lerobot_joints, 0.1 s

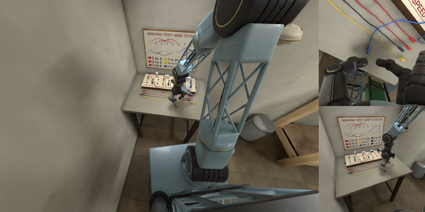R joints 8 21 9 127 -15 31 85, 565 -24 91, 2 -8 -100, 31 -95 8, 20, tips 0 -23 158, 30 125 157, 0 20 160, -30 124 157. Torso joints 445. Base. Camera 13 195 786, 58 -7 -81, -12 -99 0
{"j1.pos": 8.4, "j2.pos": 21.1, "j3.pos": 9.2, "j4.pos": 127.3, "j5.pos": -15.3, "j6.pos": 31.5, "j7.pos": 85.1, "grip.pos": 13, "thumb_x.pos": 0.0, "thumb_y.pos": -22.6, "thumb_z.pos": 158.1, "index_x.pos": 30.3, "index_y.pos": 124.8, "index_z.pos": 156.9, "middle_x.pos": 0.0, "middle_y.pos": 20.4, "middle_z.pos": 160.2, "ring_x.pos": -30.3, "ring_y.pos": 124.5, "ring_z.pos": 157.1, "t1.pos": 444.6, "forward.pos": 0.0, "left.pos": 0.0, "turn_left.pos": 0.0}

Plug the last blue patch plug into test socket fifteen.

{"j1.pos": 7.8, "j2.pos": 23.6, "j3.pos": 8.7, "j4.pos": 127.8, "j5.pos": -17.4, "j6.pos": 28.4, "j7.pos": 87.2, "grip.pos": 13, "thumb_x.pos": 0.0, "thumb_y.pos": -23.4, "thumb_z.pos": 158.4, "index_x.pos": 30.3, "index_y.pos": 125.1, "index_z.pos": 156.8, "middle_x.pos": 0.0, "middle_y.pos": 21.1, "middle_z.pos": 160.1, "ring_x.pos": -30.3, "ring_y.pos": 124.7, "ring_z.pos": 156.9, "t1.pos": 445.0, "forward.pos": 0.0, "left.pos": 0.0, "turn_left.pos": 0.0}
